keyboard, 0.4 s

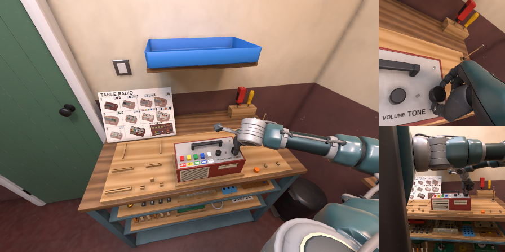R 205 479 413, -1 100 0, 35 0 94, 22, tips 14 21 124, 15 71 125, 6 45 63, -10 43 56, -22 41 51. Base. Head -31 40. Camera 634, 0 64 77, 100 0 0

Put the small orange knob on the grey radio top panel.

> r1 z4 thumb 0 -1 0 index 0 1 0 middle 0 -1 8 ring 0 -3 5 little 0 -1 4
